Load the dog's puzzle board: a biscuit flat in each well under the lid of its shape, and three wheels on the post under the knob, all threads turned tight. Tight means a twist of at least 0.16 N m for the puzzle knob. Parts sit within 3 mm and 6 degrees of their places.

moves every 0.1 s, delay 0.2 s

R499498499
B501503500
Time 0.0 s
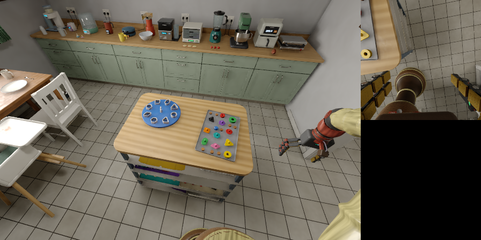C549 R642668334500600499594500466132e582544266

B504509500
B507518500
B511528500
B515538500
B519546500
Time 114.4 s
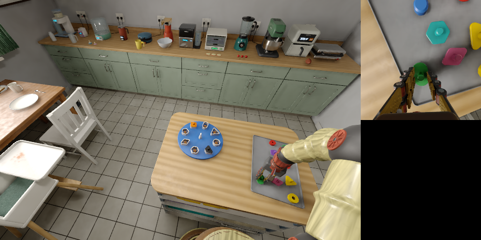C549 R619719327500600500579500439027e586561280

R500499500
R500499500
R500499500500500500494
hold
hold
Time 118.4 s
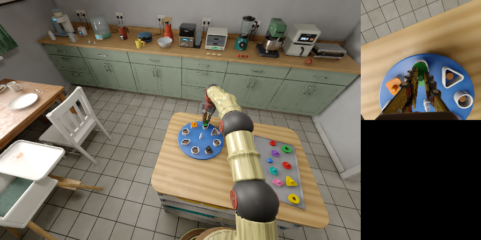C549 R548707427500600500586500450013e548600327

R501509498
R500507498
R500504498501499501500
hold
hold
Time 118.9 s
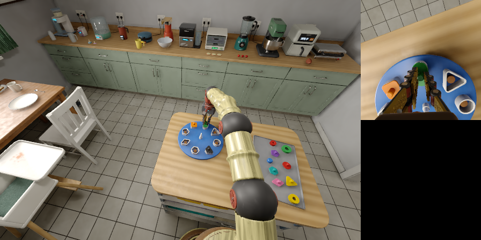C549 R549711427501600500587499451013e548603328

hold
R499499499
R499499499500500500516
hold
hold
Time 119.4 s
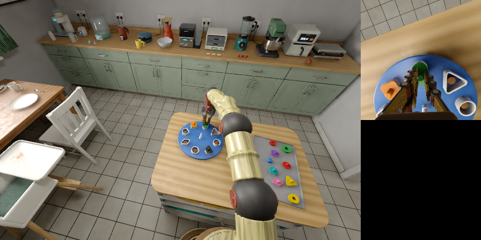C549 R549713427500600500588500452013e548603329

hold
hold
hold
hold
hold
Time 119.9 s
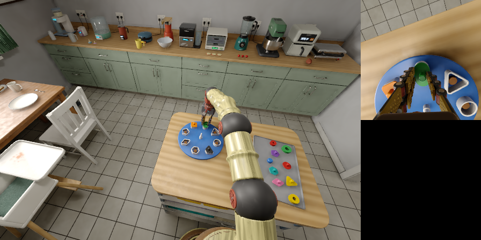C549 R549713427500600500588500452029e548604328

hold
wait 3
R501498497
hold
hold
R501498498
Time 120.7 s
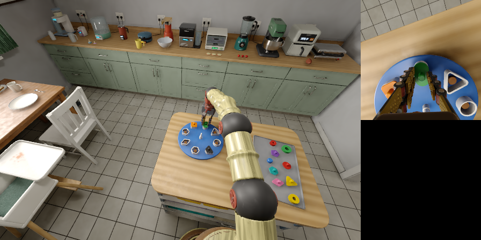C549 R549713427500600500588500452029e548603328

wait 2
R501491498
R501484497
R505478494501501500500
R512480488
R524484478500503500500
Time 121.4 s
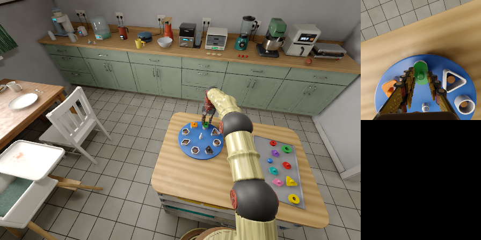C549 R549710427500600500588500452030e549601327

R535490468500504500500
R542494462500504500500
R543496460499504500500
R543497460499504500500
R543498460499505500500
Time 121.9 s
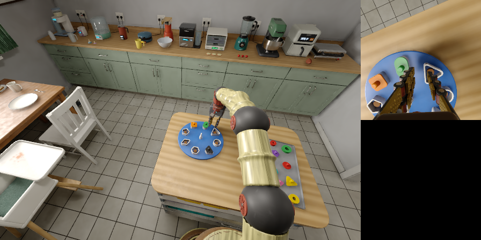C549 R562704415500600501585501448030e555587320

R543498460499505500500
R543499460499504500500
R543499460500504499500
R543498461500504499500
R543498460499505500500
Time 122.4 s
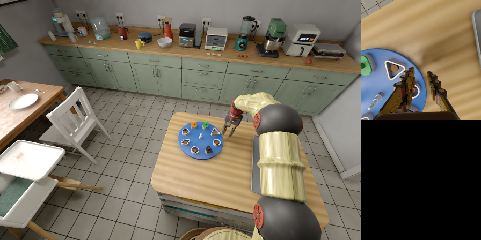C549 R580704398499600501581501442030e565575309

R544498461499505500500
R544499460499504500500
R543498461500504499500
R543498460499505499500
R543498460499505499500
